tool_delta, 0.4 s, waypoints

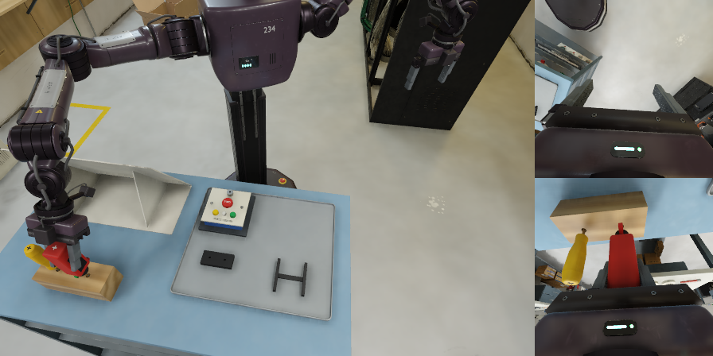R -465 651 283, -9 87 -49, 98 0 -19, 42. L 482 529 811, 0 100 0, 95 0 30, 110. Base. Camera 822, 0 78 63, 100 1 0

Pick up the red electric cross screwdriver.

R494500491500500500490 L500500500500500500500 B500500500
